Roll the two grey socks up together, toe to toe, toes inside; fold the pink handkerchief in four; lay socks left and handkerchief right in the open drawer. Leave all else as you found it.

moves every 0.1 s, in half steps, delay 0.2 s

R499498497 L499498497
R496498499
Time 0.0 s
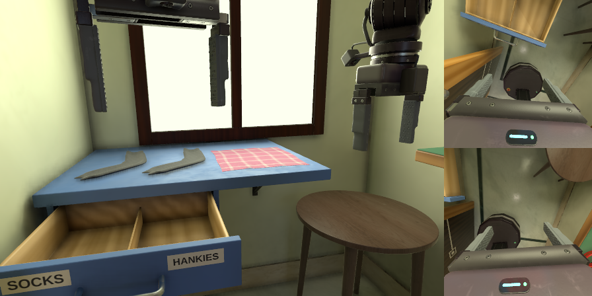C512 R568522359500600500591500541110e629427324 L484502319500600500591500541110e494460230

R489498501501496503500
R475496505505490506500e490510499
R460496508506484508500e485518495
R446494512507480511500e477522493
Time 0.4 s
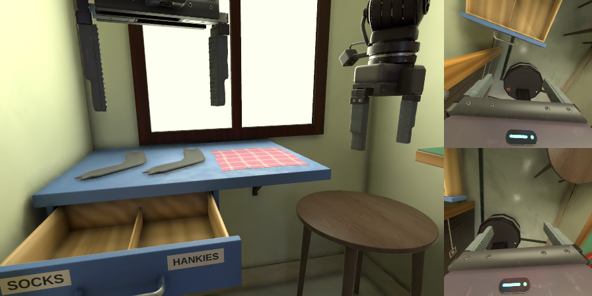C512 R567522360499600500590501543110e629428324 L484502319500600500591500541110e494460230

R432492516510476514500e474526490
R425490518514472515500e471530487
R423490520516470516500e467536483
R421488524516468516500e465538478
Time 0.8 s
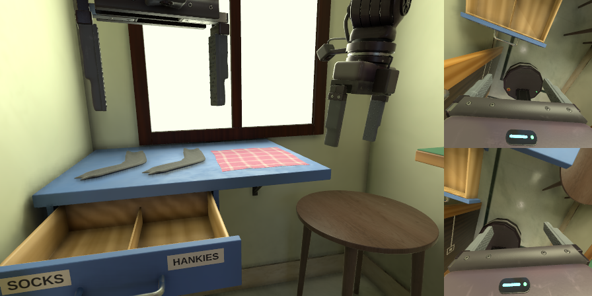C512 R554521363489599506581506558110e625432323 L484502319500600500591500541110e494460230

R426486523517470514500e462540475
R432486523517470512500e461540471
R443490522518472510500e462538467
R454496519517476507500e463536463
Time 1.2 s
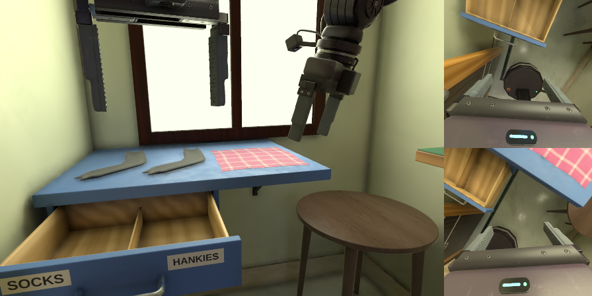C512 R537519369476596513565506576110e618440318 L484502319500600500591500541110e494460230

R468502515516478503500e463534459
R480506510513478500500e463532459
R492512506509482499500e466528460
R500520500507484498500e468526461
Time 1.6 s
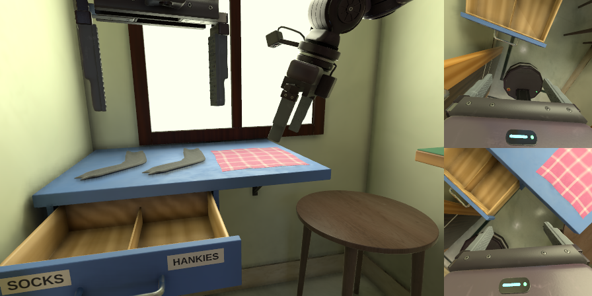C512 R528519373469593519550499587110e610448310 L484502319500600500591500541110e494460230

R506522494503486497500e472520462
R510522488501488496500e475516467
R512522489501490496500e479512473 L501500498
R510520488499492496500e483510480
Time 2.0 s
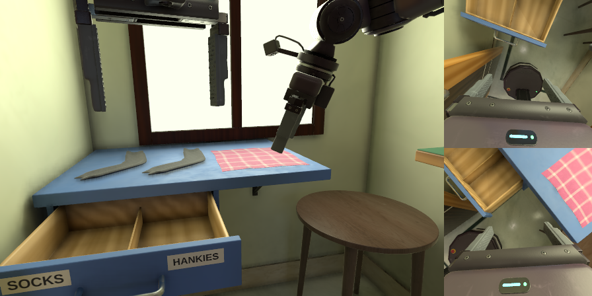C512 R529523373469593518539495592110e603454301 L484502319500600500591500541110e494460230

R508514488499494497500e485506487
R507510492e492502491
R504504495501498498500e494500498
hold
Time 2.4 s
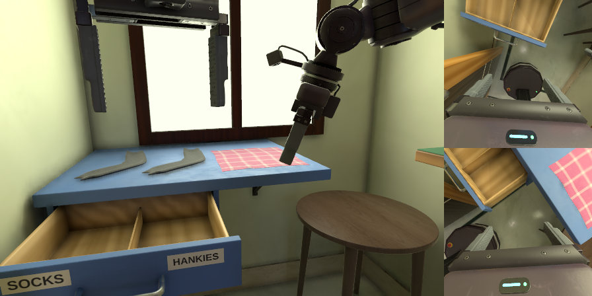C512 R531527371470594516534495594110e600456295 L484502319500600500591500541110e494460230

hold
hold
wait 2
R501496498
hold
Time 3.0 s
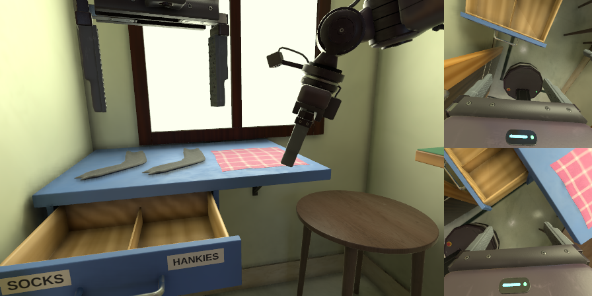C512 R531528371470594516533495594110e599457294 L484502319500600500591500541110e494460230

hold
R499498496500500500460 L498512499504502501492
R499498496500500500460 L497528503506504500469
R501498498500500500460 L494552511512508502500
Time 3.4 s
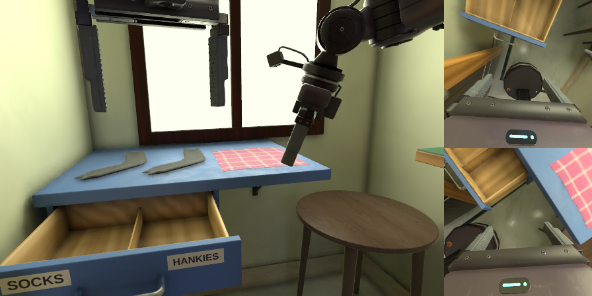C512 R531528371470594516533495594110e599457294 L484502319500600500591500541110e494460230

R501498498500500500460 L493574517518510503460
R501498498500500500460 L493586517520510504462
R499498497500500500460 L493582517520510504468
R499498497500500500463 L494560513516508503500
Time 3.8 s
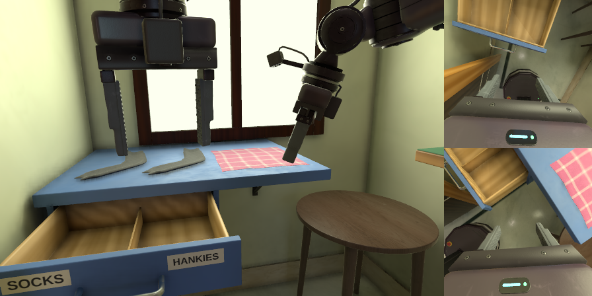C512 R531528371470594516533495594071e599457294 L483516322499600510594498535072e494460227

L496536507510506501500
L499516502
L501504498
hold
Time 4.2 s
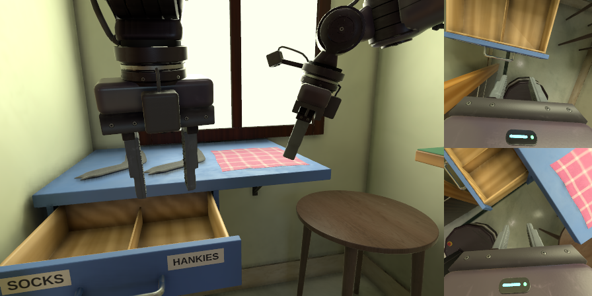C512 R531528371471594516533495594033e599457294 L482527325498598519595496530047e493460225

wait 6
L501498496
hold
hold
hold
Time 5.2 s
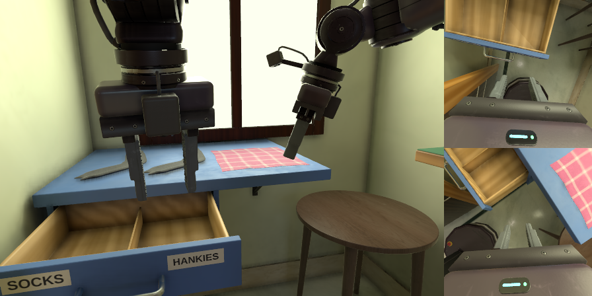C512 R531528371470594516533495594033e599457294 L482527325498598519595496530047e493460225

B501499501
B505497504
B510493508
L499500502 B516489512
B522486516
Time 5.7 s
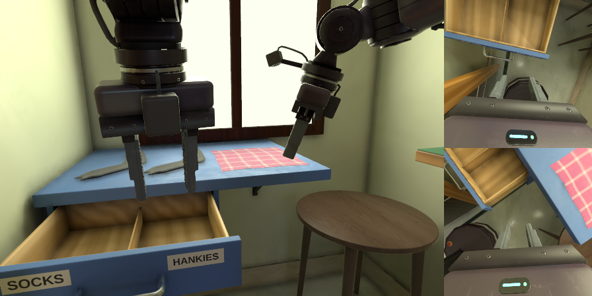C512 R530527371470594516533495594033e599457296 L482527325498598520595496530047e493460225

B527483520
R502500501 B532480524
B536477528
B540475531
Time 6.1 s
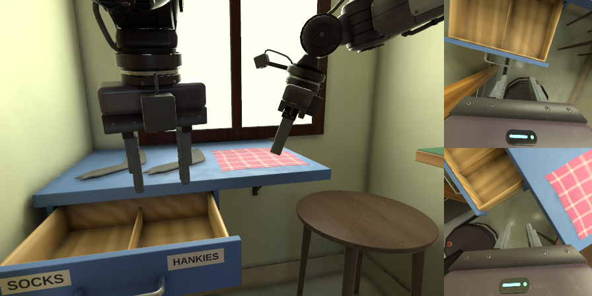C512 R525528381470594514528495596033e597456309 L479527333497598519594496535047e495460234

B543473534
B547471536
B550469538
B552468540
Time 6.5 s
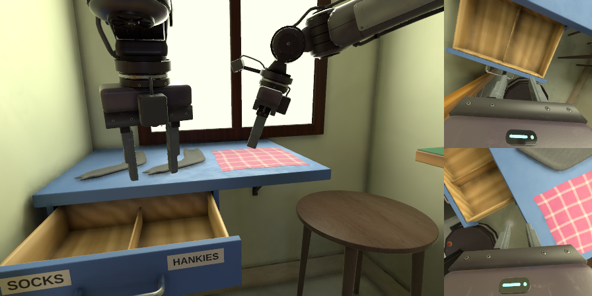C512 R514527398469594511519495598033e592457333 L472527345495598519590496543047e497460248

B554467541
B556466542
B556465543
B556465543
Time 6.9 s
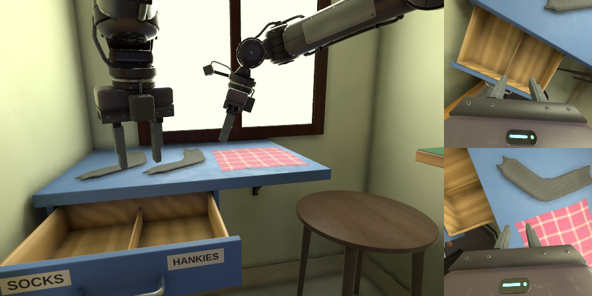C512 R497528419467594507507495600033e583457363 L462527362493598518584496554047e499460268

B556466543
B555466542
B553467541
B551468539
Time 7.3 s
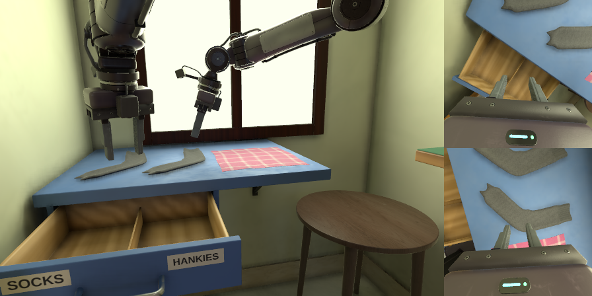C512 R476528439467594503494495600033e568457395 L449527378490598517576496565047e497460290

B549470537
B546472535
B542474533
B538476529
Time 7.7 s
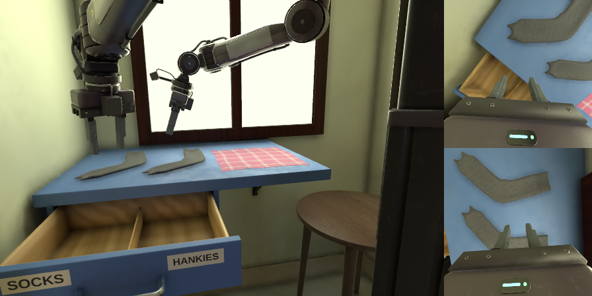C512 R454528455467594499482495598033e551457422 L434527391488598516568496573047e494460309

B533479526
B529481522
B524484519
B519488515
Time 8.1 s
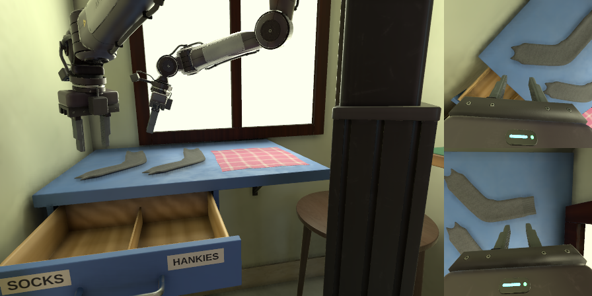C512 R436528465467594496473495596033e536457441 L423527399487598514561496579047e489460323

B513492511
B508495506
hold
hold
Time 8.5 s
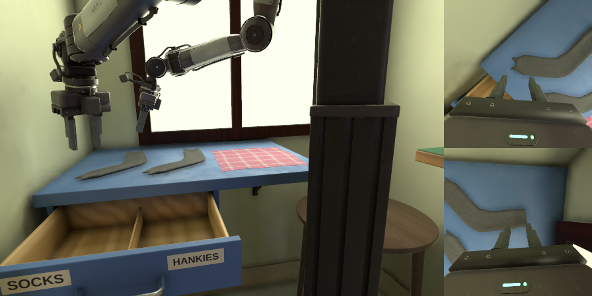C512 R427528470467594494468495595033e528457451 L416528403486598514557496582047e486460330

hold
hold
hold
hold
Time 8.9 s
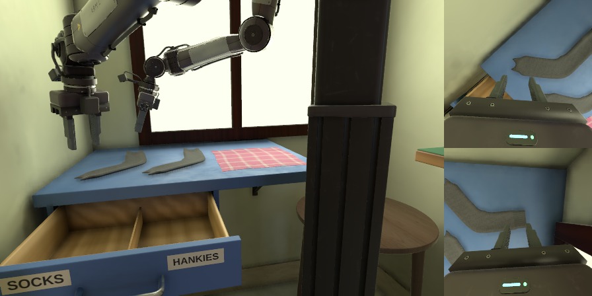C512 R426527469467594494468495595033e527457451 L416527403486598514557496582047e486460331

hold
hold
hold
R497508499499500498500 L497508499500500500497
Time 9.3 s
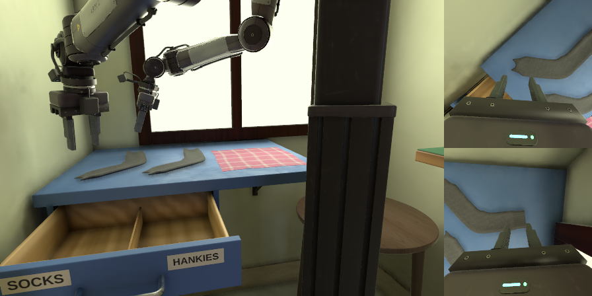C512 R426528470467594494468495595033e527457452 L416527403486598514557496582047e486460331

R492520503497498495500 L491520501501502502500
R485538506496496491500 L483540504502502503500
R480552506494496487500 L479554505502502503500
R482556505494496487500 L481556504502502503500
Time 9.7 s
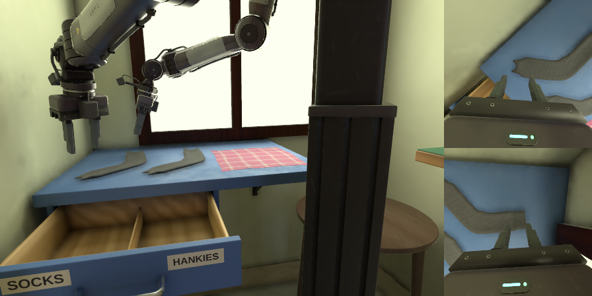C512 R425531470470595492467497594033e524456452 L414531404486598515557496582044e485460332

R486550505495496489500 L485552503502502503500
R494542502 L491544501
R500536500 L497536499
R504530499 L502530499
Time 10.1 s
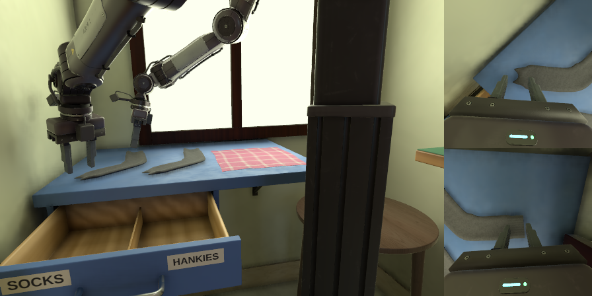C512 R420543472479597487464505593033e509450456 L410543405484597516559496581044e480460335

R503520498500500500500 L502522499
R503510498 L502510499
L502510499
hold
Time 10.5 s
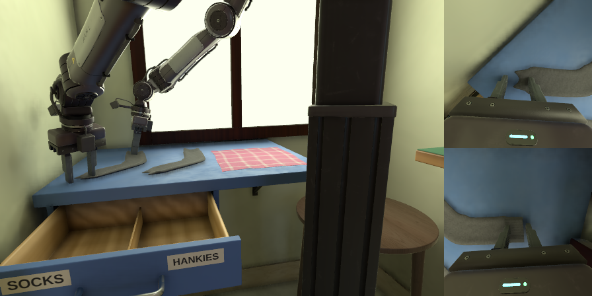C512 R420548472478597487464504593033e502446456 L410548405483597516559496581044e478459337

hold
hold
hold
R503506498499500498492 L502506499500500500489
R503504498499500498484 L502504499500500500478
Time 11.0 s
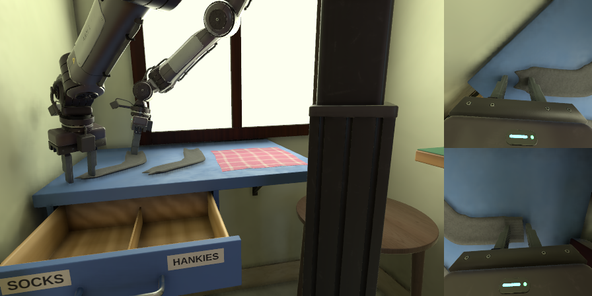C512 R420548472479597487464504593033e501445456 L410548405483597516559497581044e478459338

R505504494500500500500 L504502502
R506502491500500500476 L507502507500500500467
R508502487 L512502506
R508502487500500500473 L511504505500500500492
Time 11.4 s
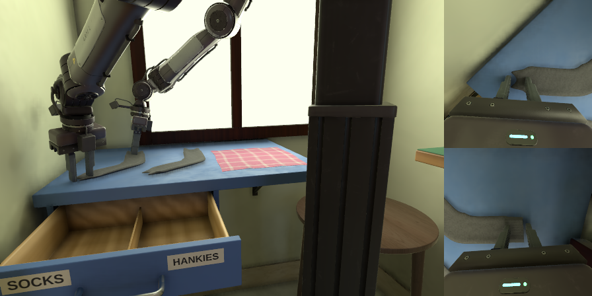C512 R420548472479597488464504593033e502446456 L410548406484597516559496581023e478460338

R508504490 L512504506500500500495
R509504492 L512504506
R509504492
L506504501
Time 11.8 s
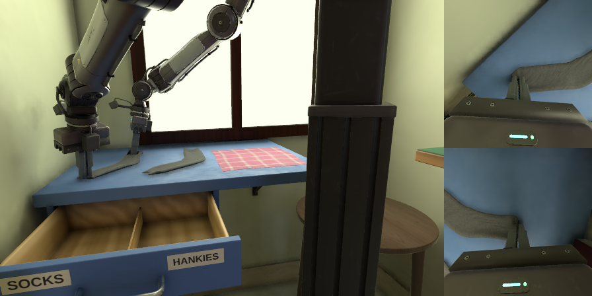C512 R421548470479597487464504593003e504447455 L412548408483597517558496581003e478460338

hold
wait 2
R511490498 L507490500
R513474498 L512474499
R516448499 L513446501
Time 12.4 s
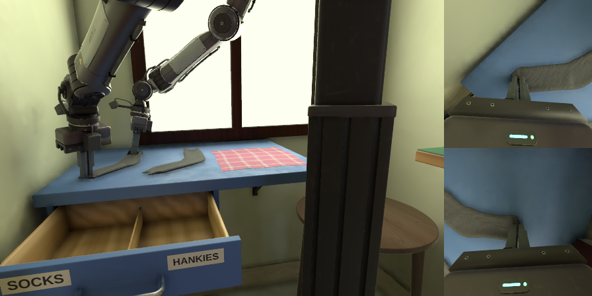C512 R421548469479597487464504593003e505448455 L412548408483597516558497581003e478460338

R523426499 L520426501
R534418501 L527420501500502500500
R546422500498502501500 L537424501
R563442500500504500500 L553444503500504500500
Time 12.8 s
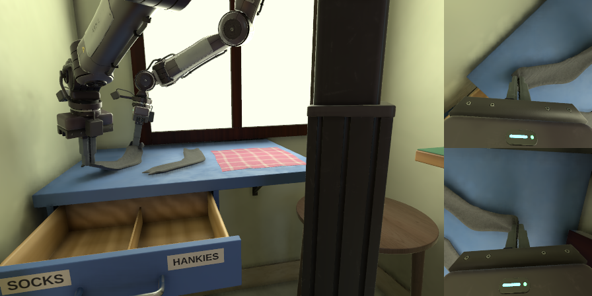C512 R424538469479597487464504593003e514453454 L415538409483597516558496581003e483460335

R580464501499506498500 L567466502499506498500
R589484499499506498500 L575484500499506498500
R591494498500506500500 L578494500500506500500
R593498497500506500500 L578500500500508500500
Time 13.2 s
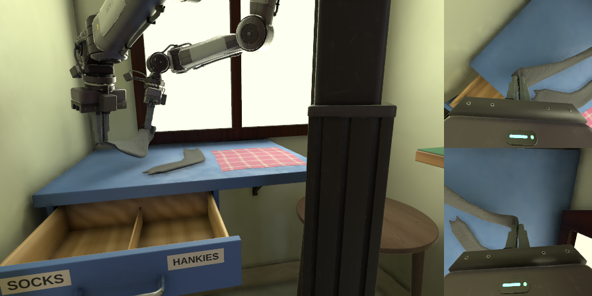C512 R437525469478597488467504594003e527457449 L426525409484597517561496579003e488460328

R593500497500508500500e566506465 L579500502500508500500
R591500498499508498500e563500464 L579500502500506500500
R590500497499506498500e563496469 L578500500500506500500
R588500498500506500500e566492472 L576498501500508500500
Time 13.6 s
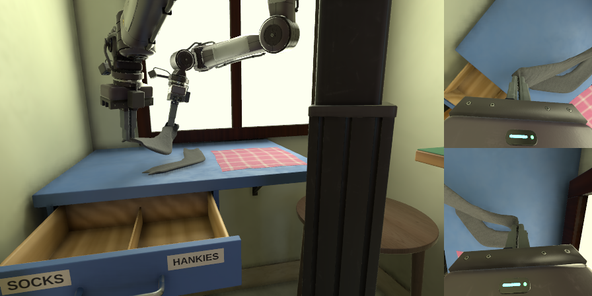C512 R458524469478597489472504596003e543460441 L443524410485597517565497576003e490459320

R587504499500508500500 L573502501500508500500
R572518502500506500500 L558516504500506500500
R547534504500504500500 L537534508502506499500
R508548509 L504548509
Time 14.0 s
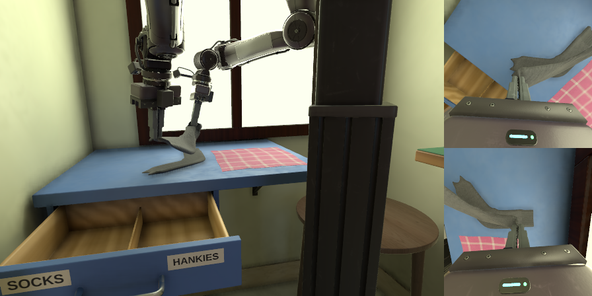C512 R477524469477597490477505597003e558458434 L459524410486597518569497572003e487458314

R478554510502502499500 L478554510
R466550511 L466550511
R465542509 L465544509500500500500
R467538508 L467540508
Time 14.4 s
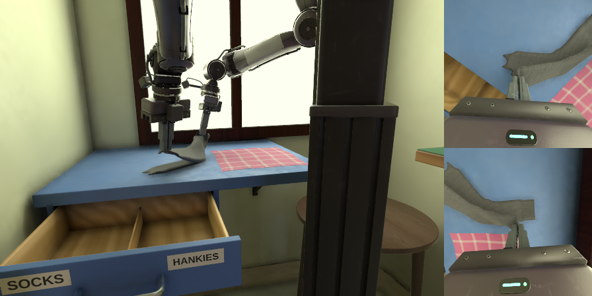C512 R480534471478597490479505598003e562456437 L462534413487597518571496571003e489459317

R468536507 L467536508
R473528506 L471528508
R479520505500500500512 L479522505500500500512
R489510502 L488512501
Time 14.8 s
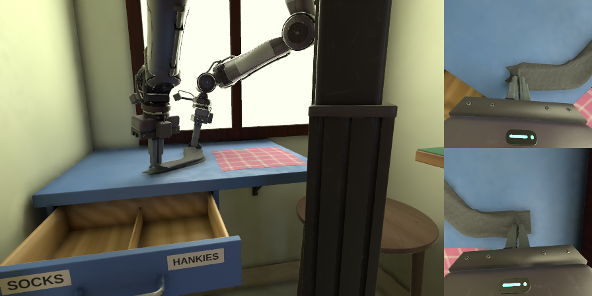C512 R473544473478597491479505598003e556458442 L454544415487597518571497571003e488460324

R497502499
hold
hold
hold
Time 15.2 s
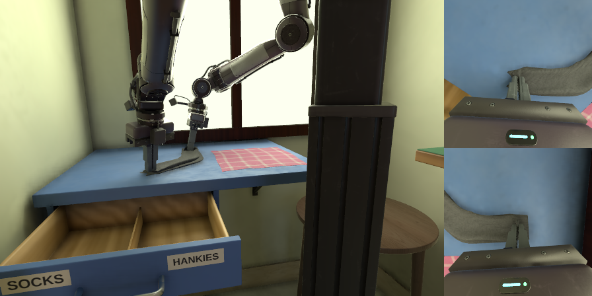C512 R470547475478597490479505598003e553458444 L451547416487597518571497571005e487460327

R500498500500500500515 L499500498500500500515
R499498506 L495498493
R498498511 L490498490
R497498514 L490500485
